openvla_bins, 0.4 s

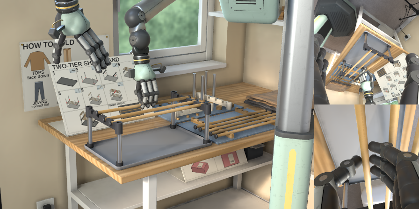R -42 -5 1758, 9 98 15, 56 8 -83, 11, tips 0 -17 144, 23 12 147, 0 12 147, -23 12 147. L -211 -118 1294, 11 86 50, -90 -13 41, 126, tips 0 76 145, 23 -74 147, 0 -74 147, -23 -74 147. Base. Camera 666, 1 -96 -29

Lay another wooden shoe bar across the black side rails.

151 85 134 123 128 123 62 128 122 128 128 135 128 128 135 128 128 135 128 128 128 128 128 128 128 255 128 128 128 128 128 128 128 128 128 128 128 128 128 128 128
